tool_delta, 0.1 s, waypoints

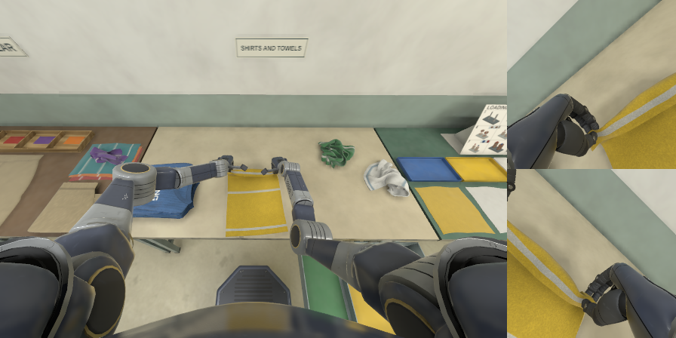R 118 772 532, -1 100 9, -15 -9 98, 3, tips 20 41 123, 21 59 126, 4 58 125, -12 52 122, -27 55 110. L -124 754 530, 0 100 9, -2 9 -100, 0, tips 11 -42 122, 21 -55 124, 4 -57 126, -13 -51 122, -28 -53 109. Base. Head 0 54. Camera 1639, 0 82 58, 100 0 0

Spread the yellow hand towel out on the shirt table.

R503479503489500500497t498511495i500489496m500497499r500501500l500500500 L502533503511500500500t506488495i499507497m500506497l500500500 B500500500 E505500
